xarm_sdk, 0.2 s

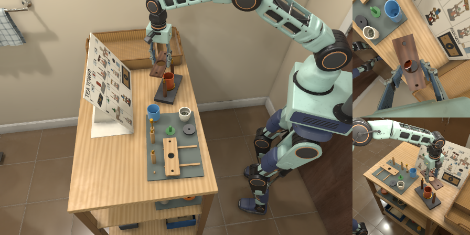R 668 -15 193, 0 0 -100, 100 6 0, 57. Base. Camera 308 851 969, 19 -58 -79, -95 -31 0
arm.set_servo_cartesian([668.4, -15.3, 193.2, -179.9, 0.2, 93.5])
arm.set_gripper_position(353)
base.move(0.0, 0.0, 0.0)

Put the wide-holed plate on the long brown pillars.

arm.set_servo_cartesian([683.9, -26.7, 183.2, -180.3, 0.3, 93.2])
arm.set_gripper_position(320)
base.move(-0.1, 0.0, 0.0)
